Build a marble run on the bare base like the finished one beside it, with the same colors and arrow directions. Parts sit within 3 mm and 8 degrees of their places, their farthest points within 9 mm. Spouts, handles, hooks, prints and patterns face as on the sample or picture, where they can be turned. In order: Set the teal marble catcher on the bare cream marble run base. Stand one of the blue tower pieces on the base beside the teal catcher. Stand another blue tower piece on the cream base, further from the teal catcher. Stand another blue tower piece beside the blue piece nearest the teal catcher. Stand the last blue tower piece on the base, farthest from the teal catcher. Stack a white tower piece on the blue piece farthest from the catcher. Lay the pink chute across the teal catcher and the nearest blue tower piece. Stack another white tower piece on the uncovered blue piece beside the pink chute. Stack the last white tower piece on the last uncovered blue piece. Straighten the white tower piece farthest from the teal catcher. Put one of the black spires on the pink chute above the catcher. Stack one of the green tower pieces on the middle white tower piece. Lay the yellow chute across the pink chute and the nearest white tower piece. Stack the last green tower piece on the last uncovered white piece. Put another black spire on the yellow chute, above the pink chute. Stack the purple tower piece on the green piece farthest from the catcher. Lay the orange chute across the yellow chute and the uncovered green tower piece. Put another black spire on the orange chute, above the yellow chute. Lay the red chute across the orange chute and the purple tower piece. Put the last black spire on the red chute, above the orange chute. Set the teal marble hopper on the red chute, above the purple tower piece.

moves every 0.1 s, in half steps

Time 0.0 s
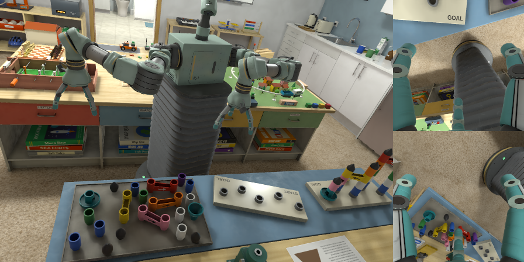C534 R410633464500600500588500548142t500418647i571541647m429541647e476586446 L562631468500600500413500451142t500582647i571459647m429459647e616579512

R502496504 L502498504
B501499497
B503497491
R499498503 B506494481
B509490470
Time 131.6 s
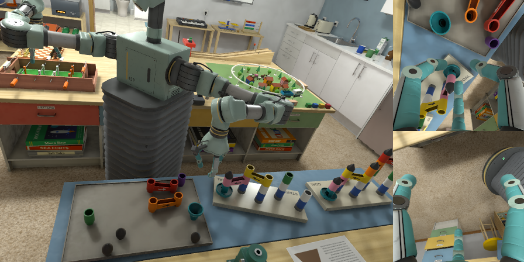C534 R324633567500600501586500449142t500418647i571541647m429541647e341587501 L539648415500600501407500536044t500530647i526485646m474485646e594600451

L350536442499498503500
L350536442499496503500
L350536442e376478373
L348536443
L350538442499498503500
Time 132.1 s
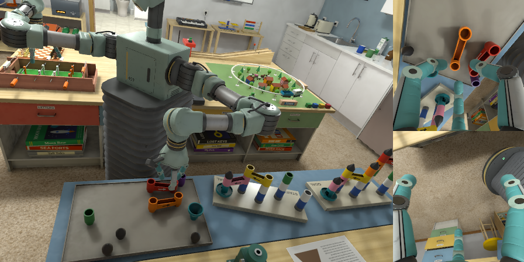C534 R324633567500600501586500449142t500418647i571541647m429541647e341587501 L503657401500600501406500534044t500530647i526485646m474485646e571594422

L350538442501498502500
L350538442
L350536442498498501500
L352536443498498501500
L358534445
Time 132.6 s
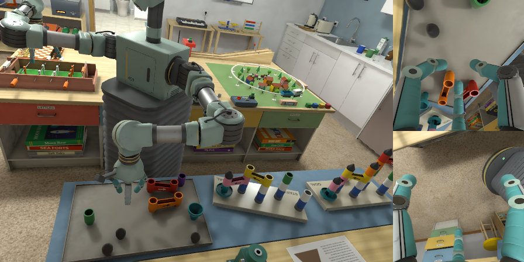C534 R324633567500600501586500449142t500418647i571541647m429541647e341587502 L471665389500600502405500532044t500530647i526485646m474485646e539597405

L370530448
L387526456
L415520466498498501500
L439514477
L468506486
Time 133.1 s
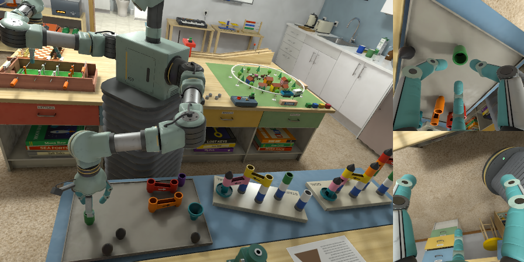C534 R323633567500600501586500449142t500418647i571541647m429541647e341587502 L448671380500600502405500531044t500530647i526485646m474485646e514601401

L487502495
hold
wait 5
L504498500
hold
hold
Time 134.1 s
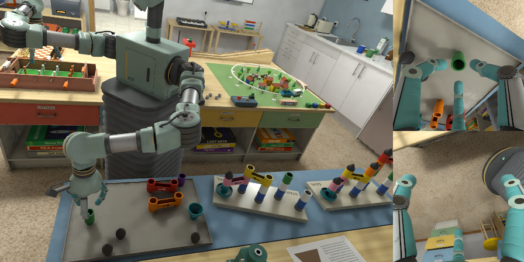C534 R324633567500600501586500449142t500418647i571541647m429541647e341587502 L446672379500600501405500531044t500530647i526485646m474485646e512601401

hold
L503516503
L502536504498500501500
L502554504
L501554502t500496500i497502500m503502500
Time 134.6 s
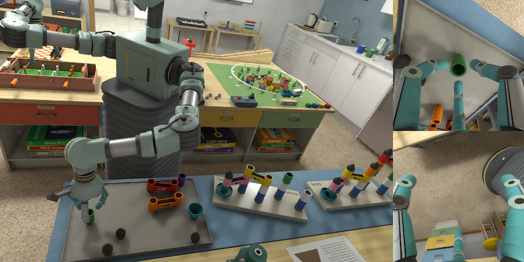C534 R324633567500600501586500449142t500418647i571541647m429541647e341587502 L446678379500600500405500531043t500530647i526485646m474485646e512604401

L503542501t500488500i490506500m510506500
L503524501t500493500i495503500m505503500
L503510501t500494498i492505497m508505497
Lt500488494i483510491m517510491
Lt500480490i475514485m525514485
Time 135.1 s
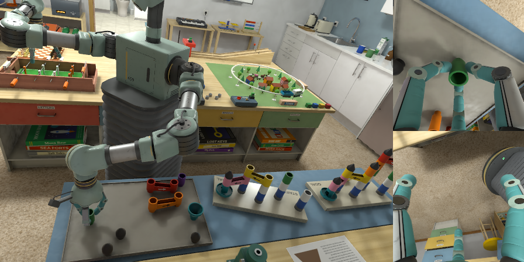C534 R324633567500600501586500449142t500418647i571541647m429541647e341587502 L446683379500600500405500531026t500521646i518490645m482490645e511608402

L505498502t500480490i475514485m525514485
L522490506
L546480510500498500500
L580462517500494500500
L606450523500490500500
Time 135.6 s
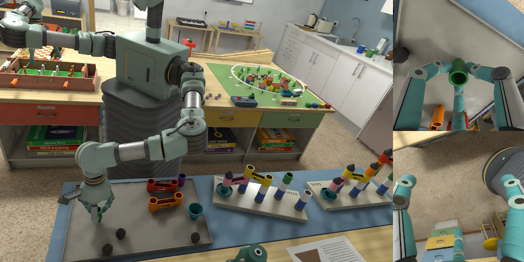C534 R323633567500600501586500449142t500418647i571541647m429541647e341587502 L454679380500600500405500530025t500520645i518490645m482490645e518606402

L628440527500486500500
L639438528500484500500
L645436530500482500500
L647436531502482499500
L648444533502480499500
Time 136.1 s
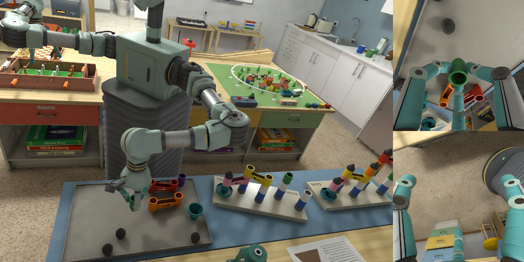C534 R324633567500600501586500449142t500418647i571541647m429541647e341587502 L484666386500600500402500518025t500520645i518490645m482490645e547598408

L650452532502478499500
L652460533502474499500
L654464532500472500500
L654466532500472500500
L654466532499472498500
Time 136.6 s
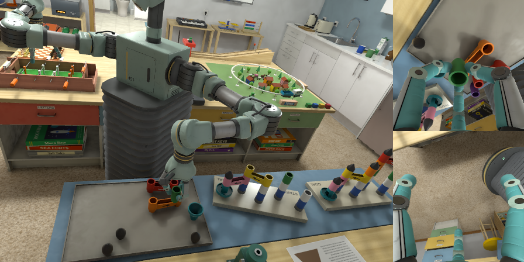C534 R324633567500600501586500449142t500418647i571541647m429541647e341587502 L516658393499600500400499499025t500520645i518490645m482490645e575596426

L654464532501472497500
L652464533501470497500
L652464533502470499500
L652466533500470500500
L654466532500470500500
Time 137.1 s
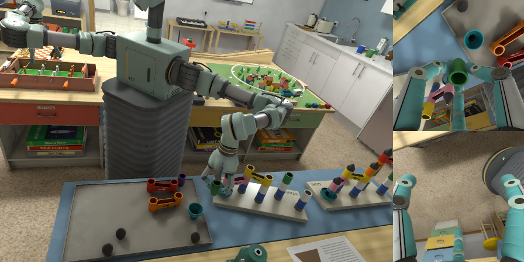C534 R324633567500600501586500449142t500418647i571541647m429541647e341587501 L549651400499600500403499477025t500520645i518490645m482490645e594599450

L655466534499470498500e541514598
L655464534501470497500
L652464533501470497500
L652466533502472499500
L652466533500472500500
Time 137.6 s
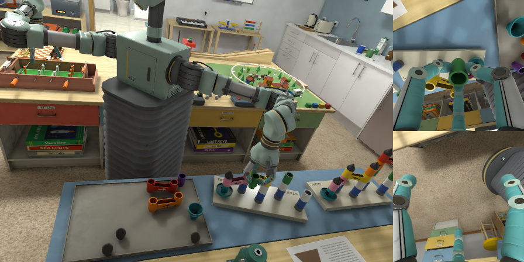C534 R324633567500600501586500449142t500418647i571541647m429541647e341587501 L581645406499600500410500457025t500520645i518490645m482490645e602600470

L654470532499474498500e513486560
L655478534499474498500
L653498535501478497500
L652514533499478498500
L650530532499482498500e503500512
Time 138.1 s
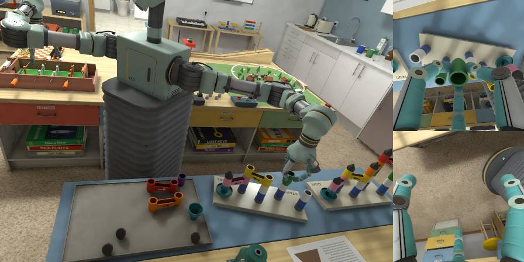C534 R324633567500600501586500449142t500418647i571541647m429541647e341587501 L614643413499600500419499441025t500520645i518490645m482490645e604597481

L645536530499484498500e501508497
L629536530499486498500e499510487
L610530526499490498500e497506479
L583522520499492498500e496506476
L558514513
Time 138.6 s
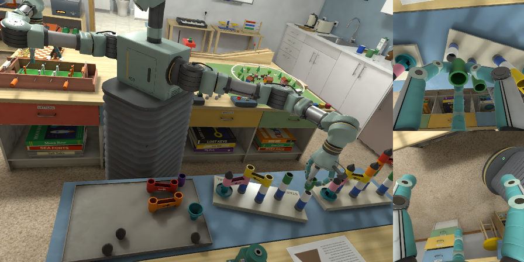C534 R324633567500600501586500449142t500418647i571541647m429541647e341587501 L639650418499600500424499435025t500520645i518490645m482490645e604598479

L535506509
hold
L503498503
hold
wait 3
L496496502
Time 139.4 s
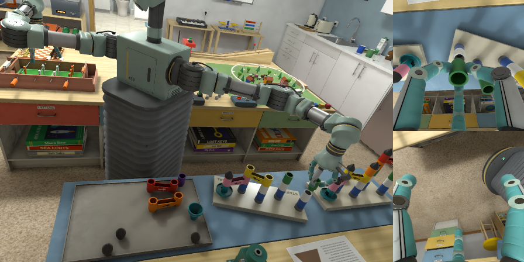C534 R324633567500600501586500449142t500418647i571541647m429541647e341587501 L642651419500600500425500434025t500520645i518490645m482490645e603599478

hold
Li477515485
hold
hold
L497508503t500476487i471517480m529516480
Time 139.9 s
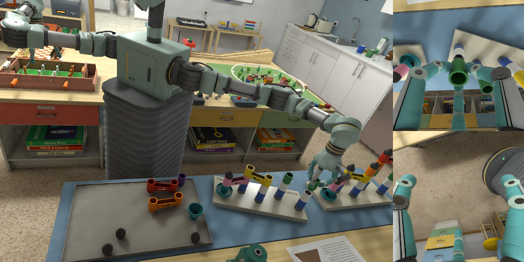C534 R324633567500600501586500449142t500418647i571541647m429541647e341587501 L642651419500600500425500434025t500520645i518490645m482490645e603599478

L497518503t500475486i470517479m530517479
L498522505
L500518504m530518479
L500514504i470518479
L499514503
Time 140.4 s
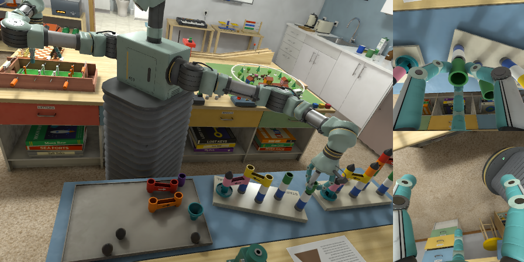C534 R324633567500600501586500449142t500418647i571541647m429541647e341587501 L641656419500600500425500434024t500520645i518490645m482490645e604601478

L499522503
L499530503
L502538504
L504546505
L506544504
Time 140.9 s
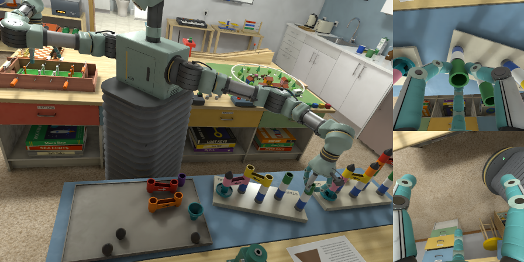C534 R323634568500600500586500449142t500418647i571541647m429541647e341587501 L641659419501600499425500434024t500520645i518490644m482490645e603603478

hold
hold
hold
hold
L508536503
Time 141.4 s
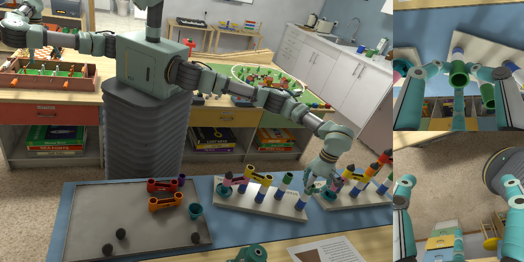C534 R323634567500600500586500449142t500418647i571541647m429541647e341587501 L641660419501600499425500434024t500520645i518491644m482491644e603603478

L506540504
L506542504
L506536504
hold
hold
L503518503t500487495i483509493m517509492e500512504
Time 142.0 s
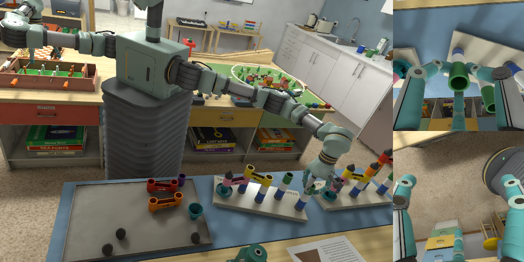C534 R323634568500600500586500449142t500418647i571541647m429541647e341587501 L641662419501600499425500434024t500520645i519491644m483491644e603604478

L500508504t500501500i499500500m501500500e501506508
L500504504t500502500i501500500m499500500e501506508
Lt500503500i501499500m498499500
L499496503t500503500i502499500m497499500
L497490503t500503500
